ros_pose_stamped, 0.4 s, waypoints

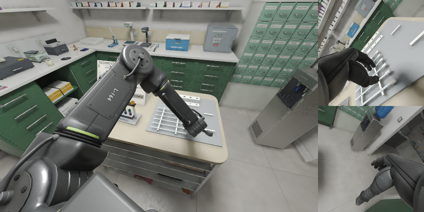R 415 -341 1177, 0 0 -100, 88 -48 0, 81, tips 13 -10 103, 18 89 104, 3 90 105, -11 90 102, -24 88 86. L 545 123 968, 14 19 -97, -94 -29 -20, 21, tips 12 -23 104, 20 -56 106, 5 -56 105, -8 -34 56, -18 -33 50. Base. Head 31 42. Camera 124 42 1461, 63 39 -67, 52 -85 0
right_pose: {position: {x: 0.4154, y: -0.3413, z: 1.1771}, orientation: {x: 0.860, y: 0.510, z: 0.001, w: 0.001}}
right_gripper: {position: 0.0806}
right_thumb: {thumb_x: 0.0126, thumb_y: -0.0104, thumb_z: 0.1033}
right_index: {index_x: 0.0177, index_y: 0.0890, index_z: 0.1043}
right_middle: {middle_x: 0.0033, middle_y: 0.0896, middle_z: 0.1053}
right_ring: {ring_x: -0.0105, ring_y: 0.0899, ring_z: 0.1022}
right_little: {little_x: -0.0236, little_y: 0.0879, little_z: 0.0857}
left_pose: {position: {x: 0.5453, y: 0.1230, z: 0.9678}, orientation: {x: -0.803, y: 0.584, z: -0.001, w: 0.122}}
left_gripper: {position: 0.0210}
left_thumb: {thumb_x: 0.0124, thumb_y: -0.0227, thumb_z: 0.1042}
left_index: {index_x: 0.0196, index_y: -0.0563, index_z: 0.1055}
left_middle: {middle_x: 0.0053, middle_y: -0.0563, middle_z: 0.1054}
left_ring: {ring_x: -0.0084, ring_y: -0.0336, ring_z: 0.0558}
left_little: {little_x: -0.0180, little_y: -0.0329, little_z: 0.0504}
base: {forward: 0.0000, left: 0.0000, turn_left: 0.000}
head: {pan: 0.550, tilt: 0.730}

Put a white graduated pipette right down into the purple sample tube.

right_pose: {position: {x: 0.4156, y: -0.3413, z: 1.1770}, orientation: {x: 0.860, y: 0.509, z: 0.001, w: 0.002}}
left_pose: {position: {x: 0.5436, y: 0.1208, z: 0.8891}, orientation: {x: -0.803, y: 0.584, z: -0.002, w: 0.122}}
left_thumb: {thumb_x: 0.0123, thumb_y: -0.0225, thumb_z: 0.1042}
left_ring: {ring_x: -0.0084, ring_y: -0.0336, ring_z: 0.0559}
left_little: {little_x: -0.0178, little_y: -0.0329, little_z: 0.0506}
base: {forward: 0.0000, left: -0.0001, turn_left: 0.000}
head: {pan: 0.551, tilt: 0.730}
